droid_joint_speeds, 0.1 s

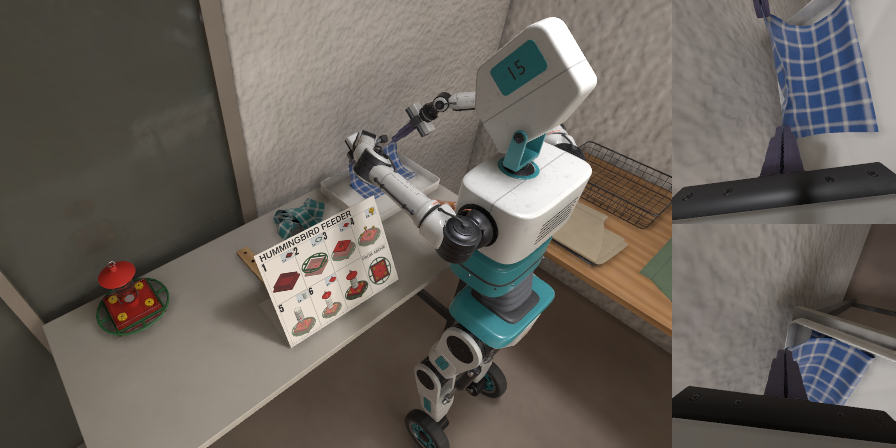R joints 101 40 -122 67 -67 32 -76, 715 -265 134, 57 28 -77, -81 2 -59, 2. L joints 99 1 -125 54 -79 32 -40, 719 -30 121, 56 -30 -77, -81 1 -59, 2. Torso joints 400. Base. Camera -314 923 1120, 56 -46 -69, -64 -77 0

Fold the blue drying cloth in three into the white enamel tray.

[0.01, 0.05, -0.08, 0.15, -0.09, -0.10, 0.12, 1.00, -0.02, 0.02, 0.01, 0.06, 0.03, 0.04, 0.01, 1.00, 0.000, 0.000, 0.000, 0.00]
